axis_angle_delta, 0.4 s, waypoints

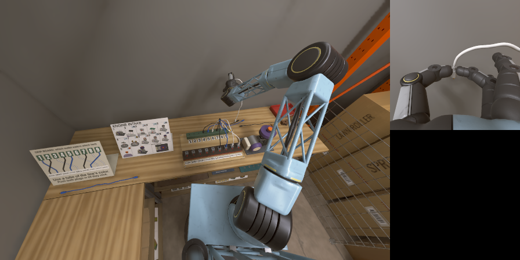R 967 -50 421, 96 -26 -11, -22 -46 -86, 5, tips 0 -17 158, 30 93 177, 0 12 161, -30 93 177. Base. Head 3 53. Camera 14 207 1005, 60 3 -80, 5 -100 0

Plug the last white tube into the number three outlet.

position: 0.0 0.0 0.0; rotation: -0.71 0.69 -0.10 0.1; gripper: 0.0; thumb: 0.0 0.8 -0.4; index: 0.0 0.1 0.0; middle: 0.0 -1.4 -0.8; ring: 0.0 0.0 0.0
base: 0.0 0.0 0.0
